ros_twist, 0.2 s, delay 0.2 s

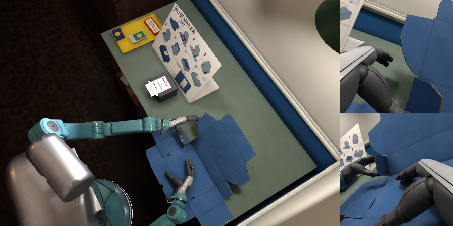R 531 -88 20, 5 94 -32, 100 -4 3, 96, tips 15 -9 124, 21 102 125, 4 102 125. L 679 18 46, 41 -80 -44, -91 -41 -9, 96, tips 15 24 116, 21 -117 117, 4 -118 118. Base. Camera 339 -324 1407, 20 33 -92, 87 -49 1

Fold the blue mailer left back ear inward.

right_twist: {linear: {x: 0.000, y: 0.000, z: 0.000}, angular: {x: 0.00, y: 0.00, z: 0.00}}
right_gripper: {position: 0.096}
right_thumb: {thumb_x: 0.000, thumb_y: 0.000, thumb_z: 0.000}
right_index: {index_x: 0.000, index_y: 0.000, index_z: 0.000}
right_middle: {middle_x: 0.000, middle_y: 0.000, middle_z: 0.000}
left_twist: {linear: {x: 0.047, y: -0.060, z: -0.035}, angular: {x: 0.01, y: -0.03, z: 0.20}}
left_gripper: {position: 0.096}
left_thumb: {thumb_x: 0.000, thumb_y: 0.000, thumb_z: 0.000}
left_index: {index_x: 0.000, index_y: 0.000, index_z: 0.000}
left_middle: {middle_x: 0.000, middle_y: 0.000, middle_z: 0.000}
cmd_vel: {linear: {x: 0.000, y: 0.000}, angular: {z: 0.00}}
